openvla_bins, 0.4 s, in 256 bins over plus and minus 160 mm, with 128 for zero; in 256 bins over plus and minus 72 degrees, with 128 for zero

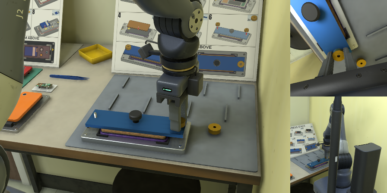R 70 50 685, 6 85 53, 44 -50 75, 25. Base. Camera 458, -6 -85 -53

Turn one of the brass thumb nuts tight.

128 128 128 131 180 161 0 128 128 128
